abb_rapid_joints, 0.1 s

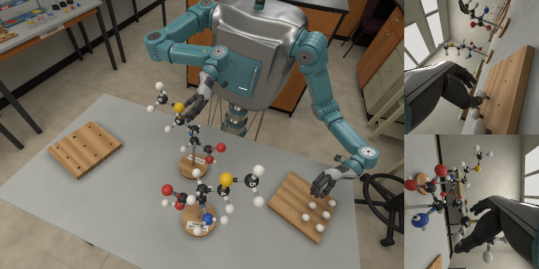R joints 85 11 -83 115 12 -100 40, 511 8 278, 64 -37 -68, 71 63 32, 89, tips 15 -5 125, 24 98 126, 7 98 125. L joints -11 28 48 89 101 -68 -99, 382 523 72, 67 -1 -74, -58 61 -54, 34, tips 15 -22 124, 24 -72 126, 6 -71 126. Torso joints 352. Base. Camera 918 338 779, -54 -35 -77, -59 81 5
T_ROB_R: MoveAbsJ [84.9,11.3,-83.4,115.1,11.9,-99.8,39.8], vmax, fine, tool0;
T_ROB_R: g_MoveTo 88.7;
T_ROB_R: Set_thumb [14.6,-5.2,124.6];
T_ROB_R: Set_index [24.1,98.4,125.7];
T_ROB_R: Set_middle [6.6,98.5,125.1];
T_ROB_L: MoveAbsJ [-11.1,28.5,48.2,89.2,101.1,-68.3,-99.2], vmax, fine, tool0;
T_ROB_L: g_MoveTo 33.8;
T_ROB_L: Set_thumb [15.0,-22.4,124.5];
T_ROB_L: Set_index [23.8,-71.6,125.7];
T_ROB_L: Set_middle [5.9,-70.8,125.5];
Set_torso [351.7];
Set_base [0.0,0.0,0.0];

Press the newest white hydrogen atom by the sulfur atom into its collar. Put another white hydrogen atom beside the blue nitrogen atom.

T_ROB_R: MoveAbsJ [85.0,11.3,-83.4,115.2,11.9,-99.9,39.8], vmax, fine, tool0;
T_ROB_R: g_MoveTo 89.2;
T_ROB_R: Set_thumb [14.7,-5.2,124.6];
T_ROB_R: Set_index [24.1,98.9,125.6];
T_ROB_R: Set_middle [6.7,98.7,125.1];
T_ROB_L: MoveAbsJ [-9.1,27.1,47.3,87.1,101.0,-66.9,-101.6], vmax, fine, tool0;
T_ROB_L: g_MoveTo 33.7;
T_ROB_L: Set_thumb [14.7,-22.0,124.5];
T_ROB_L: Set_index [23.8,-71.9,125.7];
T_ROB_L: Set_middle [5.9,-70.6,125.5];
Set_base [0.1,-0.1,0.0];
